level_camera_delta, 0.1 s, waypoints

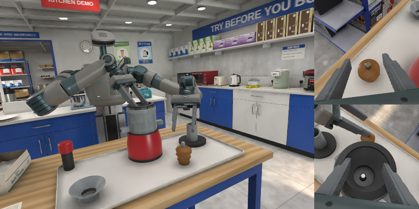R -85 147 784, 55 77 -33, -51 0 -86, 67. L 91 242 704, -22 66 -72, -96 0 28, 68. Camera 390, -1 19 98, 100 7 0

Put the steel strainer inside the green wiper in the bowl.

R501508501500500500505 L499500500
